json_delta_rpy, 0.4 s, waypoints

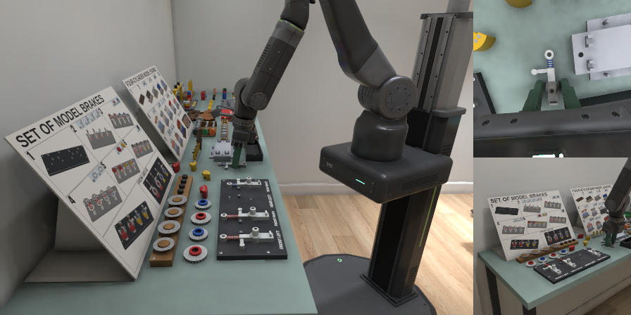R 438 -203 15, 15 -9 -98, -49 -87 0, 30. Base. Camera 825 612 405, -40 -83 -38, -90 43 0

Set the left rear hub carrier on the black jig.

{"arm": {"position": {"x": -0.1, "y": 0.2, "z": 3.6}, "rotation": {"roll": 0.0, "pitch": -0.1, "yaw": 0.0}, "grip": 0.00}, "base": {"forward": 0.1, "left": 0.0, "turn_left": 0.0}}
